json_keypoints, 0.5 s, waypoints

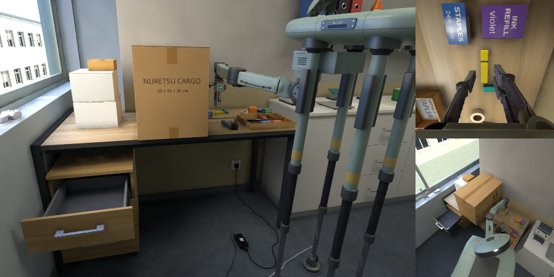R 901 6 829, 0 0 -100, 95 -32 0, 37. Base. Camera -552 1018 1194, 79 -51 -33, -53 -85 2
{"arm": {"points": [900.7, 6.3, 949.1, 873.9, 15.0, 829.0, 927.9, -3.0, 829.2]}, "base": [0.0, 0.0, 0.000]}

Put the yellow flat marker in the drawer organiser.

{"arm": {"points": [900.4, 6.1, 913.2, 873.9, 15.1, 793.1, 928.0, -3.0, 793.4]}}
